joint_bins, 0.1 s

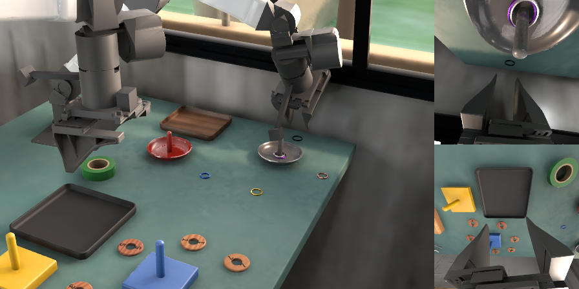R joints 50 29 67 85 93 47, 276 -6 128, 4 -5 -100, -5 100 -5, 75. L joints -3 43 67 57 127 66, 546 396 45, 17 61 -78, -96 27 0, 38. Camera 699 -675 563, -26 84 -48, 95 30 2

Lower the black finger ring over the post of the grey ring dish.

128 128 128 128 128 128 255 128 132 127 129 129 134 128
